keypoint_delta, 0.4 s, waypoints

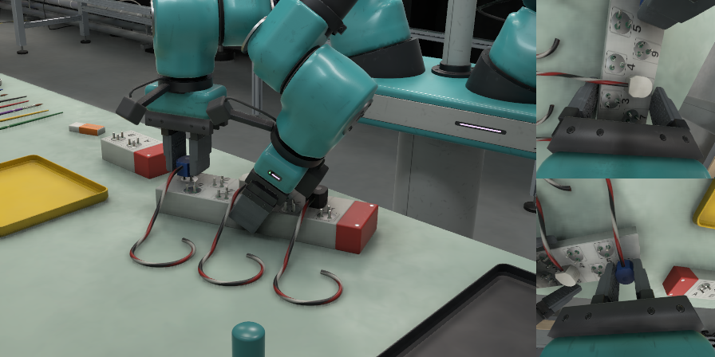R -104 342 884, 0 100 -1, -92 0 40, 24. L -6 370 829, -41 83 38, 40 -21 89, 79. Camera 403, 0 38 92, 100 -1 0

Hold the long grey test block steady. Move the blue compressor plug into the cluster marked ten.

R500507500490500504510500495 L500507500493503485507496515
